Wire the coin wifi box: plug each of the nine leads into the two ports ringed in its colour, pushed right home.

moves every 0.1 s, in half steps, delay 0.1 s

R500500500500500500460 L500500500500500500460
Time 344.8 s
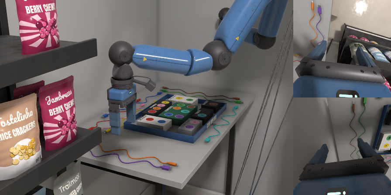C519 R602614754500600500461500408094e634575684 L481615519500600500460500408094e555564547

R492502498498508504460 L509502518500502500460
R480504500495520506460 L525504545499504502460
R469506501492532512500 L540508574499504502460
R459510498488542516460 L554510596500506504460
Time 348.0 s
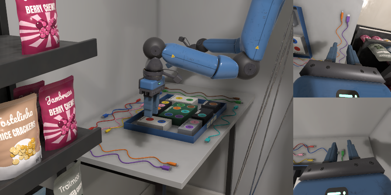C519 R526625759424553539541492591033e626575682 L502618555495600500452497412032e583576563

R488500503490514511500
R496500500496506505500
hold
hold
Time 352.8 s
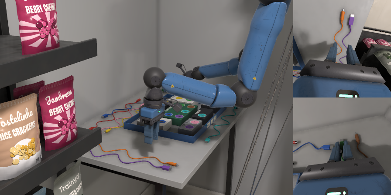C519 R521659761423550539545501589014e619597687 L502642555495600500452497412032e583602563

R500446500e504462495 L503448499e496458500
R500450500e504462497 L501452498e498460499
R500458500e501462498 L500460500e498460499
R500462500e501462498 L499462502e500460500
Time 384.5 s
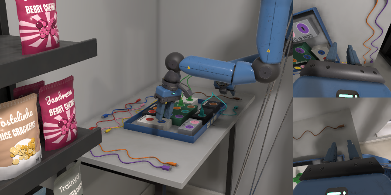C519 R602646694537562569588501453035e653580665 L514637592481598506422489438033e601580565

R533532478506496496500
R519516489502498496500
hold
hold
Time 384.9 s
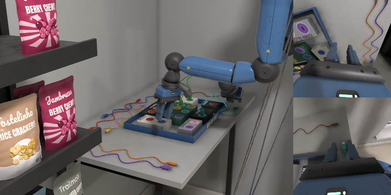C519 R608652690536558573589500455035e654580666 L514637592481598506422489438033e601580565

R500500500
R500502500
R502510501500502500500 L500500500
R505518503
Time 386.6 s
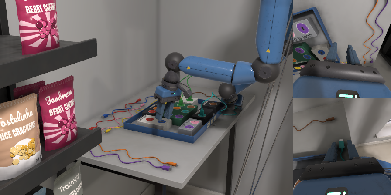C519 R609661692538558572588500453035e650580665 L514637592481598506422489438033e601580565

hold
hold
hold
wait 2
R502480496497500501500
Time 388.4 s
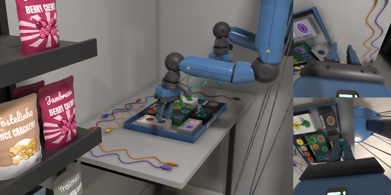C519 R580620660503600505590500456016e656579665 L513637592481598506422489438033e601580565

R400460451448494526500
R399498475451496524500
R404540501456498519500
R423576523467504513500
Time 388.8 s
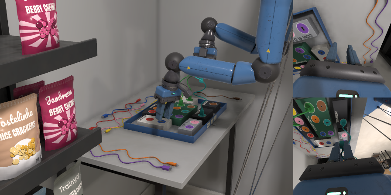C519 R556614650483591462592501461016e644580663 L514637592481598506422489438033e601580565

R445600536479510508500
R463608536486512507500
R476602527490512506500
R489582515
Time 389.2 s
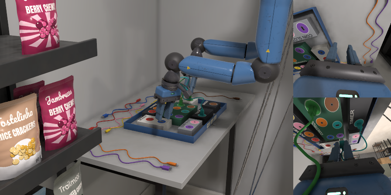C519 R544634657475582449589500455016e636580666 L513637592481598506422489438033e601580565

R497560505
R502534501
R502512501500502500500
hold
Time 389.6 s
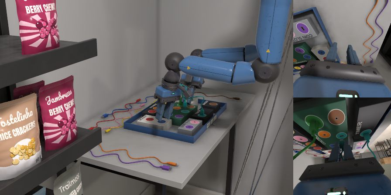C519 R542645658473581449588500453016e633580667 L513637592481598506422489438033e601580565

hold
hold
hold
R501500498
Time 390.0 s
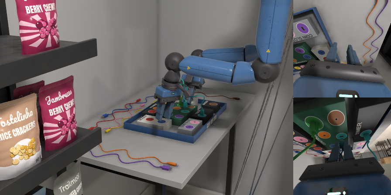C519 R542645658472581449588500453016e633580666 L514637592481598506422489438033e601580565

hold
R500500500
R500508500
R501518498500498500500
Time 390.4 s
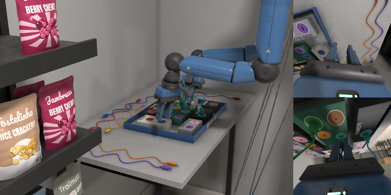C519 R542646658472581449588500453016e634580666 L513637592481598506422489438033e601580565

R501518498
R500514500
R500514500503500499500
R502516501
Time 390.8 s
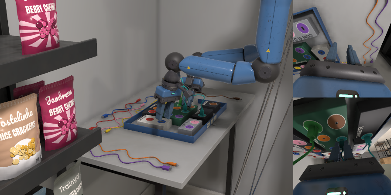C519 R542649658473581448589500454016e632579667 L514637592481598506422489438033e601580565

R502516501
hold
hold
hold
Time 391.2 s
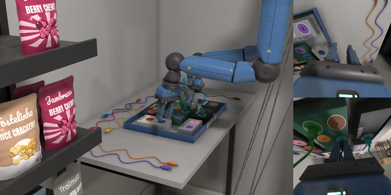C519 R542649658472581448589501454016e632579667 L514637592481598506422489438033e601580565

hold
hold
hold
hold
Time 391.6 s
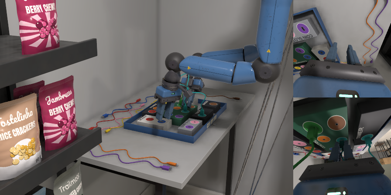C519 R542649658473581448589500454016e632579667 L514637592481598506422489438033e601580565

hold
R502516501
R504522502504500497500
R504524502
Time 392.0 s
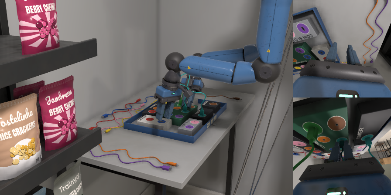C519 R542650658473581448589500454016e632579667 L514637592481598506422489438033e601580565

R504524502
hold
hold
R502516501
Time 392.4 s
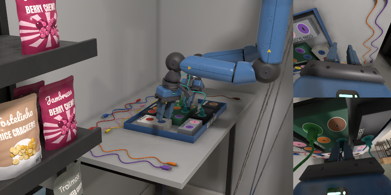C519 R542650658472580448589501454016e631579667 L514637592481598507422489438033e601580565

R503508499
R503504499504500497500
R503500499
hold
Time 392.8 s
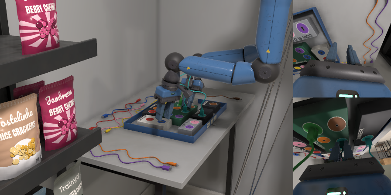C519 R542650658473581449589501454016e632580667 L513637592481598506422489438033e601580565

hold
hold
hold
R502504501
R502508501501500498500
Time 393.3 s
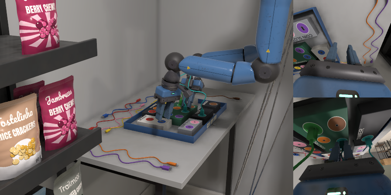C519 R542650658473582449589501454016e632579667 L513637592481598506422489438033e601580565

R504514502
R504520502
R504524502504500497500
R504528502
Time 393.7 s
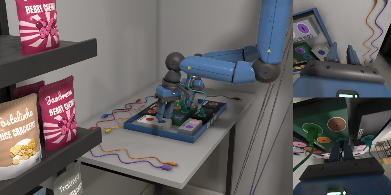C519 R542650658472581448589501454016e632579667 L514637592481598507422489438033e601580565

hold
R503528499
R504528502
R505528503
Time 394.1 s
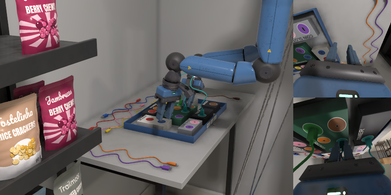C519 R542650658472580448589501454016e631579667 L514637592481598507422489438033e601580565

hold
R504526502
R504516500
R503506499504502495500
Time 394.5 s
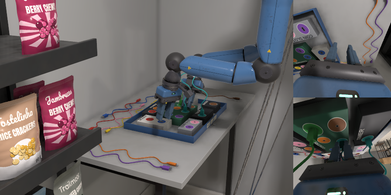C519 R542650658472580448589501454016e631579667 L514637592481598507422489438033e601580564

R503502499
R503500499
R503498499501500498500
hold
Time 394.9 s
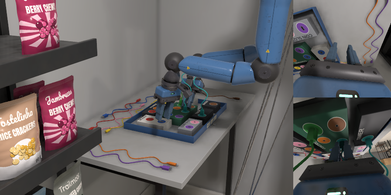C519 R543650658473582449588501453016e633580667 L513637592481598506422489438033e601580565

hold
hold
R503500499
R501500498500500500514
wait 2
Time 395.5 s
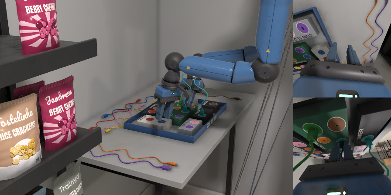C519 R543650658472582449588501453016e632579667 L513637592481598506422489438033e601580565

hold
R500500500
hold
R501496503 L497498501
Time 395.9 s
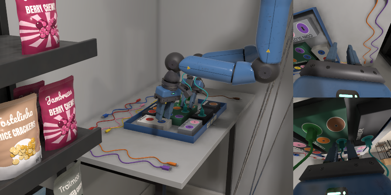C519 R543650658473582449588501453030e632579667 L514637592481598506422489438033e601580565

R505482509506500496500 L479484508500500504500
R509466518514500493500 L458468514502500510500
R516444527523504493500 L440454518505500513500
R526428530529506494500 L427442523504500515500
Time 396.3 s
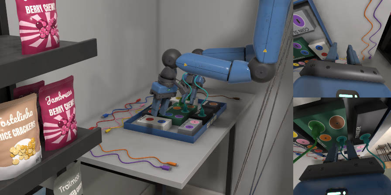C519 R544645661475586456588501453030e634580666 L507632594477597508423486438033e598580565

R553426514521508503500 L425438524504500515500
R581430496508508515500 L430442522504500515500
R592426492504508524500 L446452517505500513500
R589420493504508529500 L464464512504500511500
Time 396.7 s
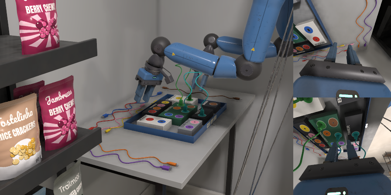C519 R558628663468589469585513448030e650580662 L491619600466593511425480437033e587579569

R589426493513514528500 L481480507
R589434493522522528500 L493494501
R579444497523522526500
R566454500519516525500
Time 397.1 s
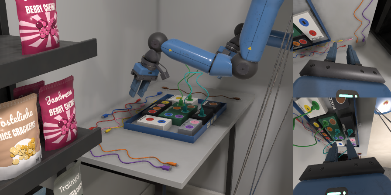C519 R575614662449584483574534442030e683571654 L487616601463592512425478437033e583578570

R557458500518514524500
R538448500506516529500
R515438501492520536500 L501500503
R498454519481532526500
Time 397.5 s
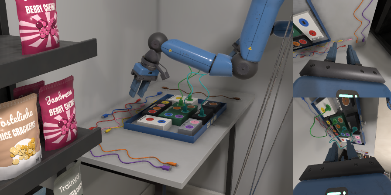C519 R588601662429571500555555437030e707554667 L487616600463592512425478437033e583578570

R484476539473542514500
R475484544470548512500
R472482540469546514500
R474480541466544515500
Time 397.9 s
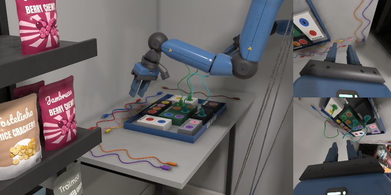C519 R584595670422561511523545414030e710552665 L487616601463592512426478437033e583578570

R475478544466542517500
R473482547466542520500
R471488548465542519500
R467492546465540519500
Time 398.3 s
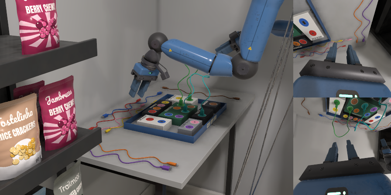C519 R578591680419555522488520403030e705556653 L487616601463592512426478437033e583578570

R463496545464538521500
R461502546462536520500
R459508545460536519500
R458512547459536521500
